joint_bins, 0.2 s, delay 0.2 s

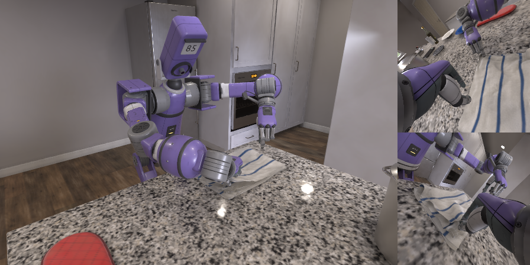R joints 108 23 -71 42 131 -100 -95, 559 -94 47, -17 33 -93, -43 82 37, 0, tips 15 39 125, 17 52 126, 7 45 63, -10 43 56. L joints 123 50 -81 107 87 -65 15, 531 103 123, 0 0 -100, -71 71 0, 14, tips 15 -26 124, 15 -67 125, 7 -44 74, -10 -40 66. Torso joints 394. Camera 1047 -598 476, -74 57 -34, 62 79 -2

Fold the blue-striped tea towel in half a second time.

127 125 128 119 126 126 122 0 128 128 128 128 128 128 128 128 128 128 128 128 128 128 128 128 128 128 128 37 128 128 128 128 128 128 128 128 128 128 128 128 128
